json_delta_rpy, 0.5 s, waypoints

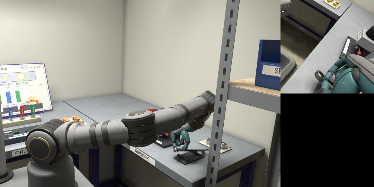R 499 -94 36, -28 -22 -93, 6 97 -25, 0, tips 15 30 89, 15 49 93, 6 38 53. Base. Camera -156 -685 466, 60 77 -24, 80 -60 4

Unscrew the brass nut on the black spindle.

{"arm": {"position": {"x": -2.8, "y": -0.4, "z": -16.0}, "rotation": {"roll": 0.6, "pitch": -11.0, "yaw": 0.4}, "thumb": {"thumb_x": 2.0, "thumb_y": 14.6, "thumb_z": -6.2}, "index": {"index_x": 4.3, "index_y": -18.2, "index_z": -15.3}, "middle": {"middle_x": 0.0, "middle_y": 0.4, "middle_z": 1.1}}, "base": {"forward": 0.0, "left": 0.1, "turn_left": 0.0}}
